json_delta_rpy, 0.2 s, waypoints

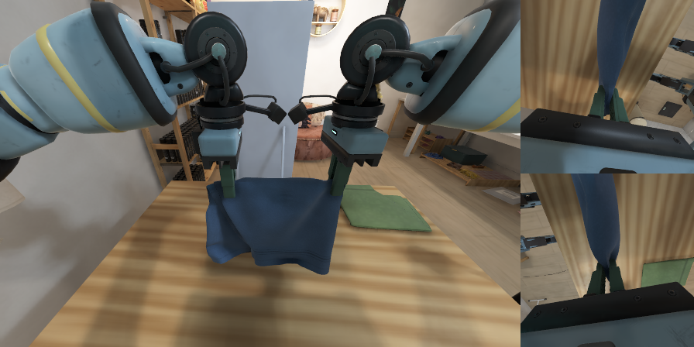R 493 -143 583, 0 0 -100, 100 4 0, 9. L 486 57 584, 0 0 -100, -100 -2 0, 10. Base. Head 0 32. Camera 222 0 778, 85 0 -52, 0 -100 0

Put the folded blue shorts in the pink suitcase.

{"right": {"position": {"x": 0.1, "y": -0.5, "z": 1.3}, "rotation": {"roll": -0.1, "pitch": -0.4, "yaw": 0.6}, "grip": 0.05}, "left": {"position": {"x": -0.7, "y": 0.6, "z": -0.4}, "rotation": {"roll": 0.7, "pitch": 0.2, "yaw": 0.7}, "grip": 0.06}, "base": {"forward": -14.8, "left": -11.7, "turn_left": -7.4}, "head": {"pan": 0.1, "tilt": 0.0}}
